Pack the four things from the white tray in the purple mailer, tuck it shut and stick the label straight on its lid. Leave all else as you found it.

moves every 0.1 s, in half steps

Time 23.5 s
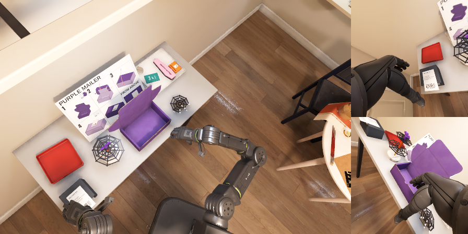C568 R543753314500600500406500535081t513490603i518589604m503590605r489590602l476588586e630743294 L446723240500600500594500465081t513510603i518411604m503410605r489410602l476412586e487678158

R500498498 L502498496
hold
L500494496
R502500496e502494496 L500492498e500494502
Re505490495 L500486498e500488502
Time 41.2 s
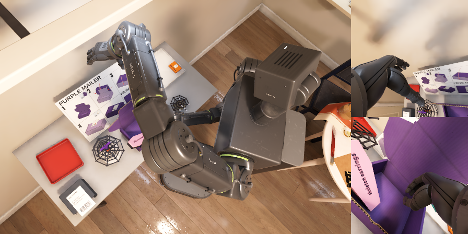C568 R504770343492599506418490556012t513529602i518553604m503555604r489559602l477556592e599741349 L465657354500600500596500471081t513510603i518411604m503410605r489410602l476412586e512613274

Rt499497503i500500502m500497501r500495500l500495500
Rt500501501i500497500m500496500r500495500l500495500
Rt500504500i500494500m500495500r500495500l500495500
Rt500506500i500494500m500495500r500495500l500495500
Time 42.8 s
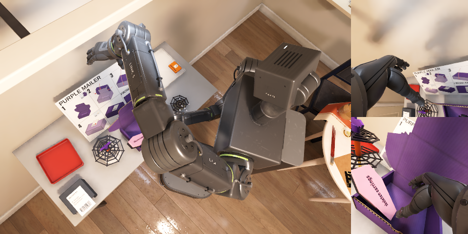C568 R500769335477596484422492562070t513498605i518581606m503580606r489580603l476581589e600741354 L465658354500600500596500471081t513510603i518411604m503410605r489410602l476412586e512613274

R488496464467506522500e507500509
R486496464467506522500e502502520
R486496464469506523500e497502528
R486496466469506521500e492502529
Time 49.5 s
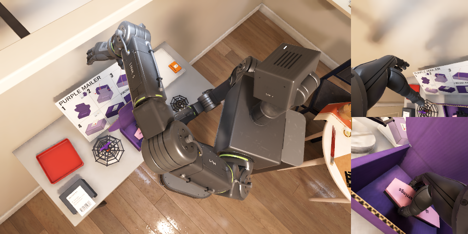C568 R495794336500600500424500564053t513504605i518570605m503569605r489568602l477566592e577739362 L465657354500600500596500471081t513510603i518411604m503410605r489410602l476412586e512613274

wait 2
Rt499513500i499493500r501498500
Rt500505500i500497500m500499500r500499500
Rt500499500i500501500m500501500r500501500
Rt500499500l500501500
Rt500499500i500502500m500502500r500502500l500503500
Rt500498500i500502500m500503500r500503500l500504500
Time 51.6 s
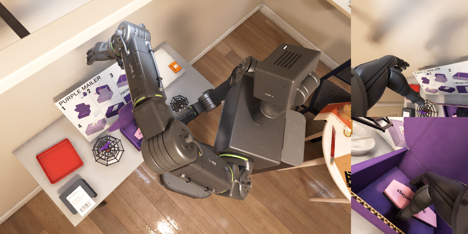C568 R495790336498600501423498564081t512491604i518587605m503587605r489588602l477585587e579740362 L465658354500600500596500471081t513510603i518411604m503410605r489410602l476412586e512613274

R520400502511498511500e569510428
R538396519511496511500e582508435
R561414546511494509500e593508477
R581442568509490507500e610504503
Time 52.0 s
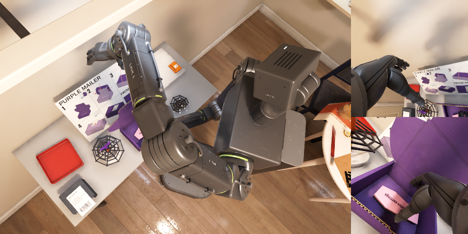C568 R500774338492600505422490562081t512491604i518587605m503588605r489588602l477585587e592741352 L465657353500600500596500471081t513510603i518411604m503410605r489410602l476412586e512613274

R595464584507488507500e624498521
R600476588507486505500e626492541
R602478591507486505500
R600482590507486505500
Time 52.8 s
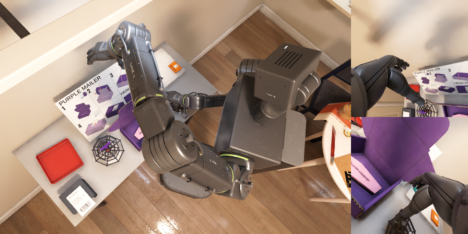C568 R531767371485599509416483551081t512491604i518587605m503588605r489588602l477585587e631733371 L465657354500600500596500471081t513510603i518411604m503410605r489410602l476412586e512613274

R550522619500506498500
R540528622498510498500
R532530625498512496500e522462571
R525530626496512496500e510464572
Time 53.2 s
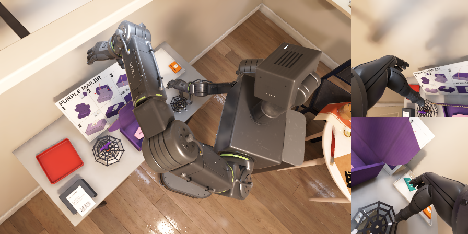C568 R538772391487599509417484554081t512491604i518587605m503588605r489588602l477585587e638726384 L465658354500600500596500471081t513510603i518411604m503410605r489410602l476412586e512613274

R521530627497514494500e498468570
R515530629495514493500
R511528628495516493500
R507528630493516491500
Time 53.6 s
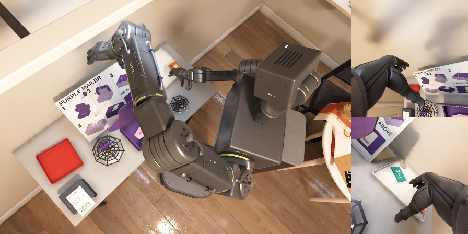C568 R541778414492599506421490561081t512491604i518587605m503588605r489588602l477585587e637721396 L465657354500600500596500471081t513510603i518411604m503410605r489410602l476412586e512613274

R505526627493516491500
R505526627493516491500
R504524617495514493500
R504522605495512493500e462482550
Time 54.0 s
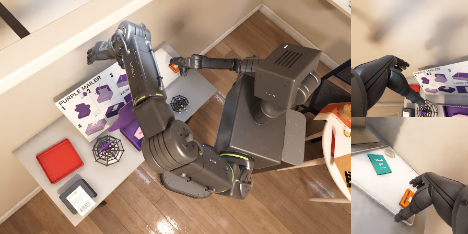C568 R541783436497600502427497568081t512491604i518587605m503588605r489588602l477585587e631717406 L465658354500600500596500471081t513510603i518411604m503410605r489410602l476412586e512613274

R503514577496510496500e467486538
R502508551
R503502525500504498500
hold
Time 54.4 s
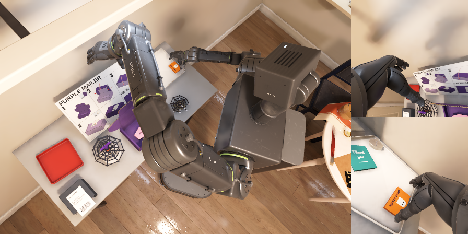C568 R541785447499600500430500571081t512491604i518587605m503588605r489588602l477585587e627715411 L465658354500600500596500471081t513510603i518411604m503410605r489410602l476412586e512613274

hold
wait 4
R500498496
hold
R500498496
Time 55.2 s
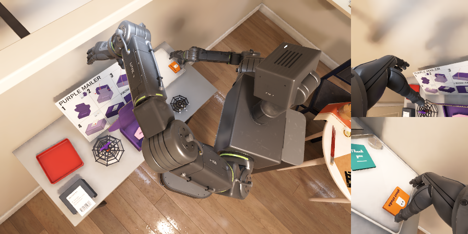C568 R541785447500600500430500572081t512491604i518587605m503588605r489588602l477585587e627715411 L465657354500600500596500471081t513510603i518411604m503410605r489410602l476412586e512613274

R500498496
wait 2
R503514494
R503530490
R503542490
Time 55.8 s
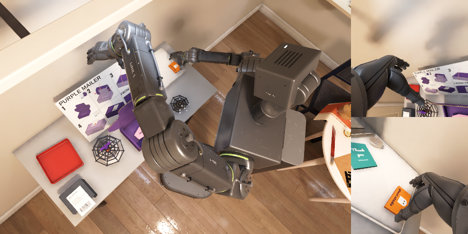C568 R542788446500600500430500572081t512491604i518587605m503588605r489588602l477585587e626717410 L465657354500600500596500471081t513510603i518411604m503410605r489410602l476412586e512613274

R501546494
R502540496
R500528498
R502514498
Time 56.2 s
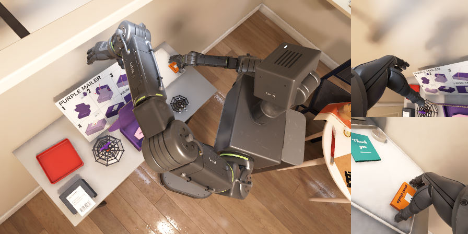C568 R542795446500600500430500572081t512491604i518587605m503588605r489588602l477585587e624720408 L465657354500600500596500471081t513510603i518411604m503410605r489410602l476412586e512613274

hold
hold
hold
hold
Rt500506501i500498501m500497500r500496500l500498501
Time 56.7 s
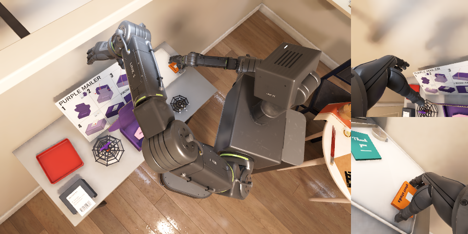C568 R542795446500600500430500572081t512491604i518587605m503588605r489588602l477585587e624720407 L465657354500600500596500471081t513510603i518411604m503410605r489410602l476412586e512613274

Rt500508501i500495501m500495500r500494500l500496502
Ri500496500r500494500l500496502
Rt500505500i500496500m500494500r500494500l500495502
Rt500504500i500497500m500494501r500494500l500495502
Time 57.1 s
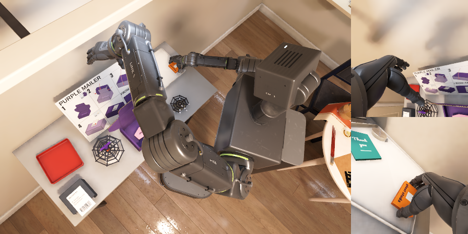C568 R542795446500600500430500572070t513500605i518582605m503583605r489581602l477578590e624720407 L465658354500600500596500471081t513510603i518411604m503410605r489410602l476412586e512613274

Rt500504500i500496500m500494500r500494500l500495502
Rt500499500i500496500m500494500r500499501l499495501
Ri500501500l499495500
Rm500495500
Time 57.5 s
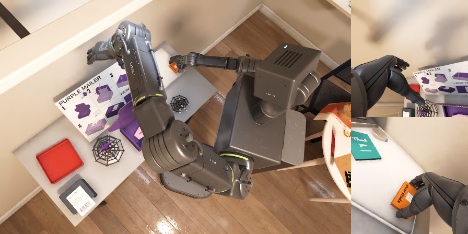C568 R542795446500600500430500572069t513498604i518579605m503579605r489579602l477572592e624720407 L465657354500600500596500471081t513510603i518411604m503410605r489410602l476412586e512613274

Ri500501500m500499500l500498500
Rt500506500i500496500m500499500l500505500
Rt500512501i500493500m500498500
Rt500514501i500493501m500496501
R500488498
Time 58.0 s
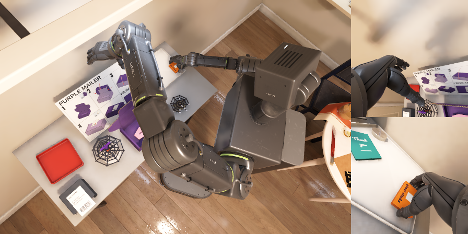C568 R542795445500600500430500572066t513500605i518579605m503579605r489579603l476575592e624720407 L465657354500600500596500471081t513510603i518411604m503410605r489410602l476412586e512613274

R500472498t500513500i500492500m500494500l500499500
R501446494500498500500t500512500i500492500
R500426482500496502500
R496430445503484506500
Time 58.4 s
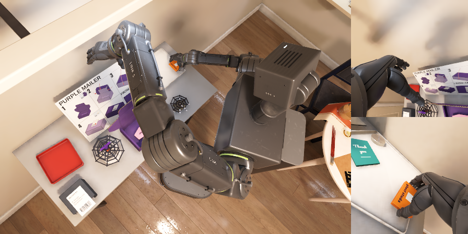C568 R542788445500600500430500571065t513500605i518578605m503578605r489579603l477574592e627717409 L465658354500600500596500471081t513510603i518411604m503410605r489410602l476412586e512613274

R493448405505474509500
R491468374505466511500e541496475
R490476364505464513500e536502468
R488480360506464515500e533508464
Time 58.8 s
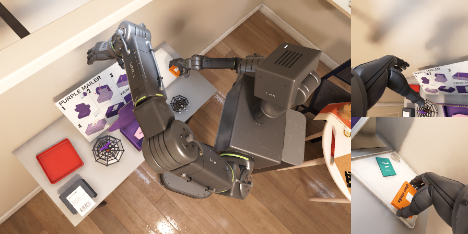C568 R540781427494600503419493558065t513500605i518578605m503578605r489579603l477574592e634716406 L465657354500600500596500471081t513510603i518411604m503410605r489410602l476412586e512613274

R488478362506464515500e529512457
R486476361506466515500e526518453
R486472363506468517500e520520448
R484468363506472517500e517524442
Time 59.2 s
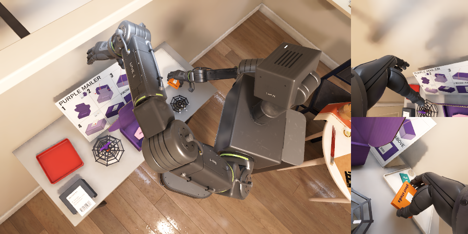C568 R538778407486599505411485542065t513500605i518578605m503578605r489579603l477574592e639719397 L465658354500600500596500471081t513510603i518411604m503410605r489410602l476412586e512613274

R482464365506474519500e514526437
R478462366506478519500e508528432
R473462370506478519500e500530434
R465464373504478515500e485534442
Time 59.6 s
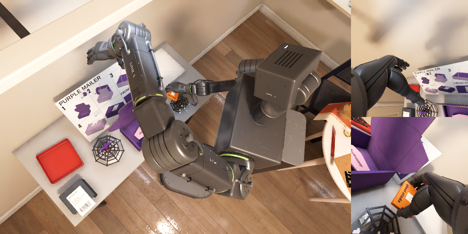C568 R534771381473596506408473527065t513500605i518578605m503578605r489579603l477574592e640723386 L465657354500600500596500471081t513510603i518411604m503410605r489410602l476412586e512613274

R454470376505474511500e465540458
R440480380504472504500e436548478
R427490385502468496500e408552493
R414500393501464488500
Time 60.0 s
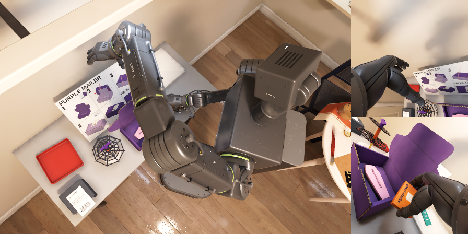C568 R524767361469595504406469511065t513500605i518578605m503578605r489579603l477574592e632731380 L465657354500600500596500471081t513510603i518411604m503410605r489410602l476412586e512613275

R405506402500460484500
R398512409500460480500
R398516413501460478500
R405516422501462478500
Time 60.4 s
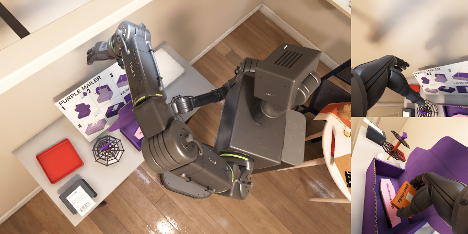C568 R508769344479598499403479489065t513500605i518578605m503578605r489579603l476574592e607739380 L465658354500600500596500471081t513510603i518411604m503410605r489410602l476412586e512613274

R419512434500468480500
R441508453500476486500
R463504471499486490500
R484502486
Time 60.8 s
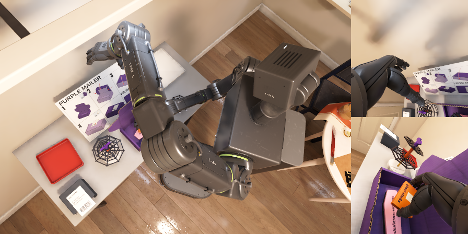C568 R497772335489599498404489474065t513500605i518578605m503578605r489579603l476574592e589739378 L465658354500600500596500471081t513510603i518411604m503410605r489410602l476412586e512613274

hold
R500500500500498500500
hold
hold
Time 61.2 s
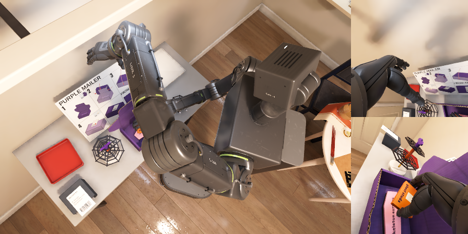C568 R496772334490599497404489473065t513500605i518578605m503578605r489579603l476574592e588739378 L465657354500600500596500471081t513510603i518411604m503410605r489410602l476412586e512613274

hold
hold
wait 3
R500514504
R497530506500500498500
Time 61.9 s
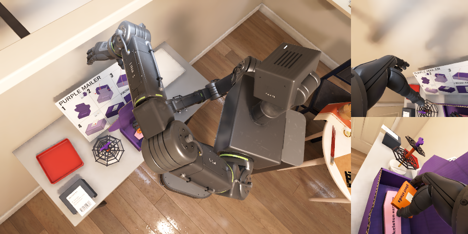C568 R496773334490599497404490472065t513500605i518578605m503578605r489579603l476574592e588739378 L465657354500600500596500471081t513510603i518411604m503410605r489410602l476412586e512613274

R495554505503500492500
R496570504504500486500
R496574502504500484500
R498566500504500486500
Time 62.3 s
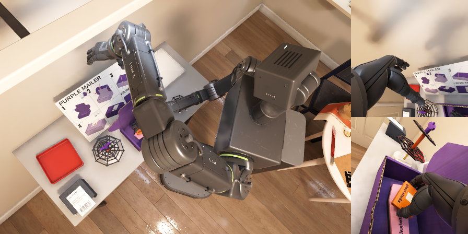C568 R495785335497600499404497472065t513500605i518578605m503578605r489579603l476574592e585739377 L465657354500600500596500471081t513510603i518411604m503410605r489410602l476412586e512613274

R500548498
R502530498
R504516500
hold
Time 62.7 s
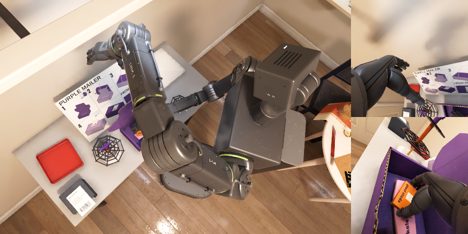C568 R495790335500600500404500472065t513500605i518578605m503578605r489579603l476574592e584739376 L465657354500600500596500471081t513510603i518411604m503410605r489410602l476412586e512613274

hold
hold
Rt500510501i499495501m501496500
Rt500503500i500498500m500499500
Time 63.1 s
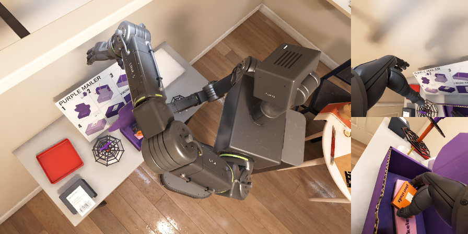C568 R495790335500600500404500472065t513500605i518578605m503578605r489579603l476574592e584739376 L465657354500600500596500471081t513510603i518411604m503410605r489410602l476412586e512613274

R502498498t500499500i500501500m500501500r500501500
Rt500499500i500501500m500501500r500502500
Rt500498500i500502500m500502500r500503500l500501500
Rt500498500i500502500m500503500r500503500l500502500
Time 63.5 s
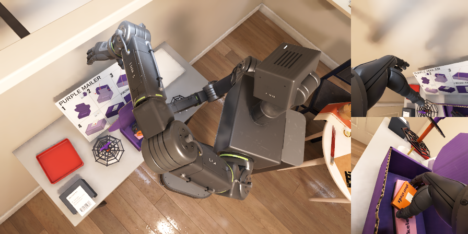C568 R495790335500600500404500472070t513498604i518580605m503580605r489582603l476575592e584739376 L465657354500600500596500471081t513510603i518411604m503410605r489410602l476412586e512613274

Rt500497500i500504500m500504500r500503500l500504499
Rr500501500l500506497
Ri500502500l500507497
hold
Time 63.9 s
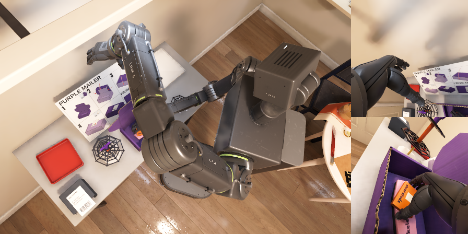C568 R495790335500600500404500472076t513495604i518584605m503583605r489583603l477581590e584739376 L465657354500600500596500471081t513510603i518411604m503410605r489410602l476412586e512613274

Rr500501499
hold
R500496500
R502484498
R502468498
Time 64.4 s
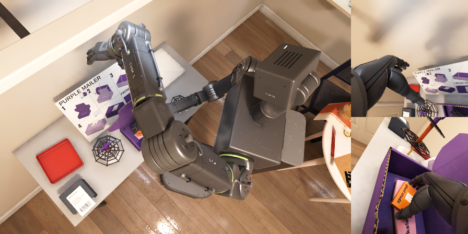C568 R495789335500600500404500472076t513495604i518584605m503583605r489584602l476583588e584739376 L465657354500600500596500471081t513510603i518411604m503410605r489410602l476412586e512613274

R506440497
R514416500
R538412517500502502500
R564424536500502504500
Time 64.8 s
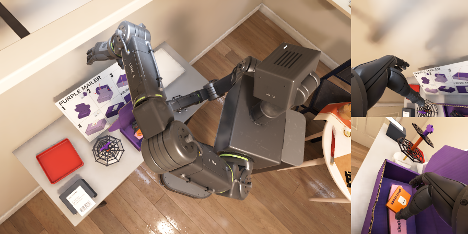C568 R497778336499600500404499473076t513495604i518584605m503584605r489584602l476583588e586739378 L465658354500600500596500471081t513510603i518411604m503410605r489410602l476412586e512613274

R588448559499502506500
R600466570499502508500
R606478577499502508500
R607484579499502508500
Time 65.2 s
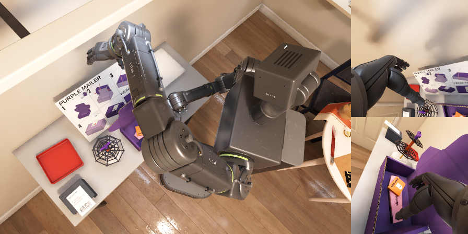C568 R512770347495600499404494474076t513495604i518584605m503584605r489584602l476583588e603736389 L465657354500600500596500471081t513510603i518411604m503410605r489410602l476412586e512613274

R607488581501502506500
R603490585501502506500
R592496593503498506500
R579504602505496507500
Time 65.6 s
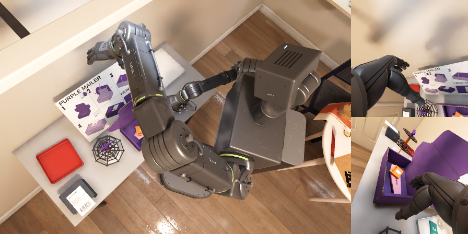C568 R529768362490600499404490475076t513495604i518584605m503584605r489584602l476583588e622724403 L465657354500600500596500471081t513510603i518411604m503410605r489410602l476412586e512613274

R559516612507494505500
R540526618510492503500
R518532621514490502500
R500536621514490502500
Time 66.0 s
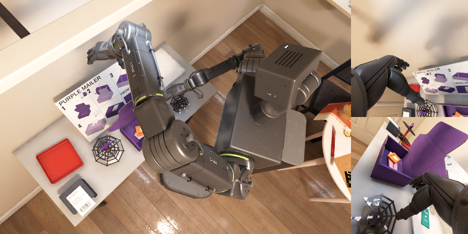C568 R537772379488599503405489471076t513495604i518584605m503584605r489584602l476583588e628707417 L465657354500600500596500471081t513510603i518411604m503410605r489410602l476412586e512613274

R480536618514490500500
R462534614514490500500
R441528608514492500500
R424524600514494500500
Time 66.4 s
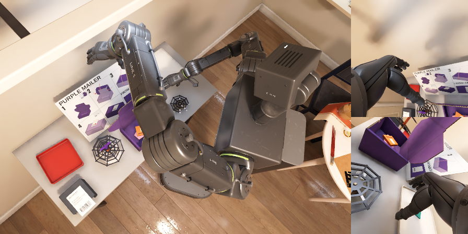C568 R531779402487599510407492463076t513495604i518584605m503584605r489584602l476583588e619700425 L465657354500600500596500471081t513510603i518411604m503410605r489410602l476412586e512613274

R409518588512496499500
R400514579510498497500
R395510572510498497500
R391508568510498499500
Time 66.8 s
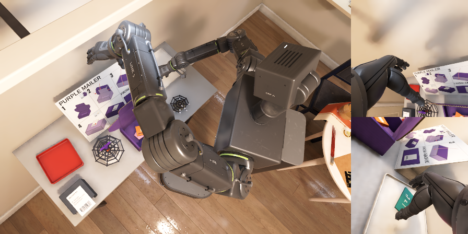C568 R515782417488598516408495461076t513495604i518584605m503584605r489584602l476583588e604702428 L465657354500600500596500471081t513510603i518411604m503410605r489410602l476412586e512613274

R389508567510498499500
R392508566508498499500
R402508561508498499500
R415508550508498499500
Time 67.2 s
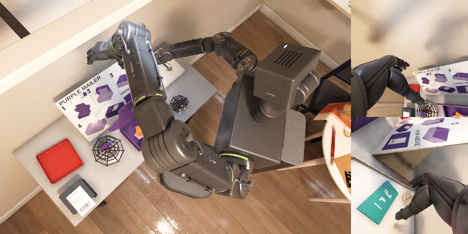C568 R496784429489597521409498460076t513495604i518584605m503584605r489584602l476583588e586707424 L465657354500600500596500471081t513510603i518411604m503410605r489410602l476412586e512613274

R439504535
R463502520
R483500506
R494500499502500500500
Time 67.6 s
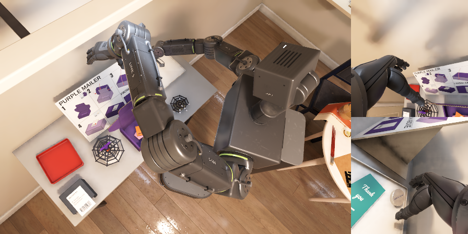C568 R487785434489597523409499459076t513495604i518584605m503584605r489584602l476583588e577709420 L465658354500600500596500471081t513510603i518411604m503410605r489410602l476412586e512612274

R500498498
hold
hold
hold
hold
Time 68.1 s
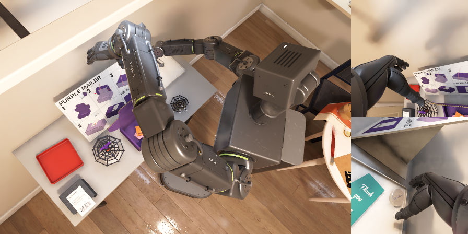C568 R487785434489597523409500459076t513495604i518584605m503584605r489584602l476583588e577709420 L465658354500600500596500471081t513510603i518411604m503410605r489410602l476412586e512613274

hold
R502496496
hold
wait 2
R502514500t500506500i500495500m500495500r500494500l500496502
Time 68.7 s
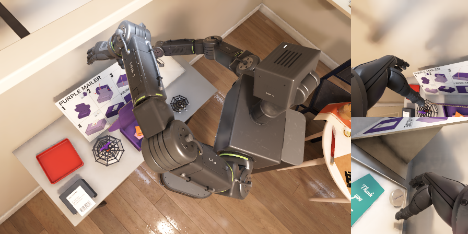C568 R487785434489597523409500459076t513495604i518584605m503584605r489584602l476583588e577709420 L465657354500600500596500471081t513510603i518411604m503410605r489410602l476412586e512613274

R502530504
R502542502i500495500m500495500r500494500
R500546500i500499500m500499500r500497500l501497501
R500538498t500507500i500496500m500497500
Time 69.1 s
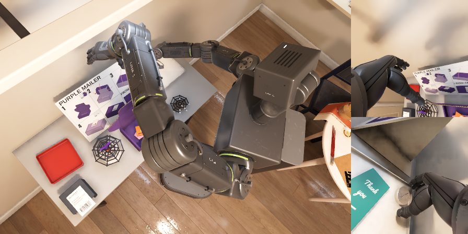C568 R487791435489597523409500459065t513501604i518578605m503579605r489578602l476579590e574712416 L465657354500600500596500471081t513510603i518411604m503410605r489410602l476412586e512613274

R502528498t500503500i500499500m500499500
R502514496t500507500i500496500m500498500
Rt500498500i500499500
hold
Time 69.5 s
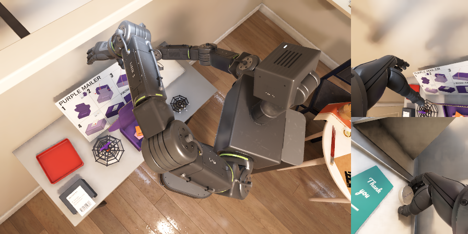C568 R487795435489597523409499459058t513505604i517576605m503577605r489577602l477578591e572714414 L465657354500600500596500471081t513510603i518411604m503410605r489410602l476412586e512612274

hold
R502500498i501500500
hold
hold
Rt500505500i500494500m500495500r500494500l500492501
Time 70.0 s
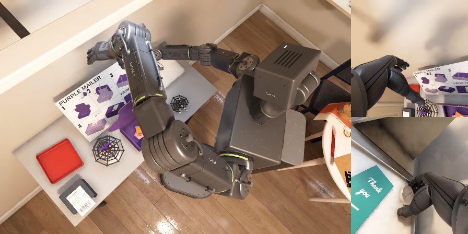C568 R487795435489597523409499459061t513503604i517576605m503577605r489577602l477578591e572714414 L465657354500600500596500471081t513510603i518411604m503410605r489410602l476412586e512613274

hold
Rt500505500m500495500r500494500l500493501
Rt500505500i500494500m500495500r500494500l500495500
Rt500505500i500494500m500495500r500495500l500495500
